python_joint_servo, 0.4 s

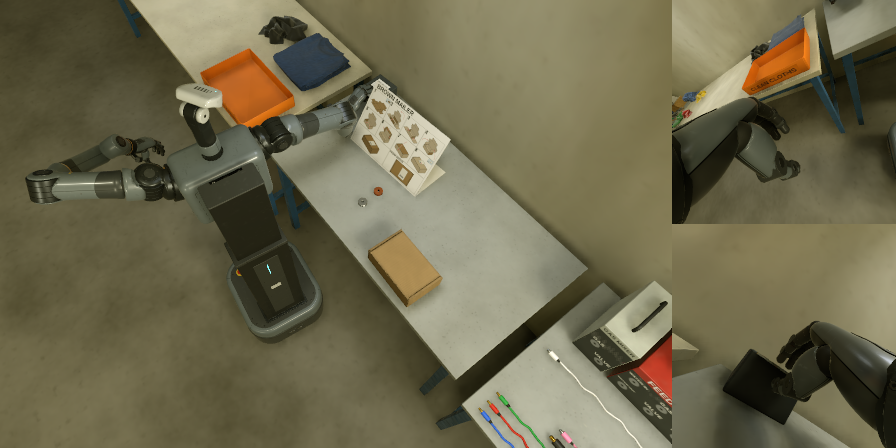R joints 6 77 -66 66 -17 -79 155, 366 -792 874, 17 -83 -52, 11 -51 85, 24, tips 16 27 124, 25 67 125, 6 67 125, -14 67 121. L joints 99 96 -128 120 -56 21 134, 442 198 973, 0 0 -100, -58 82 0, 46, tips 17 -16 124, 26 -78 124, 6 -78 124, -15 -78 121. Torso joints 699. Base. Camera -908 55 2438, 42 -21 -88, -50 -87 -3
right.servo_j([0.096, 1.348, -1.155, 1.159, -0.294, -1.370, 2.708])
right.gripper.move(0.024)
right.move_thumb(0.016, 0.027, 0.124)
right.move_index(0.025, 0.067, 0.125)
right.move_middle(0.006, 0.067, 0.125)
right.move_ring(-0.014, 0.067, 0.121)
left.servo_j([1.734, 1.676, -2.228, 2.100, -0.974, 0.372, 2.342])
left.gripper.move(0.046)
left.move_thumb(0.017, -0.016, 0.124)
left.move_index(0.026, -0.078, 0.124)
left.move_middle(0.006, -0.078, 0.124)
left.move_ring(-0.015, -0.078, 0.121)
torso.move(0.699)
base.move(0.000, 0.000, 0.000)

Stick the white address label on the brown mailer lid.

right.servo_j([0.104, 1.339, -1.156, 1.123, -0.297, -1.342, 2.710])
right.move_ring(-0.015, 0.068, 0.121)
left.servo_j([1.734, 1.674, -2.229, 2.099, -0.975, 0.372, 2.344])
left.move_index(0.026, -0.078, 0.125)
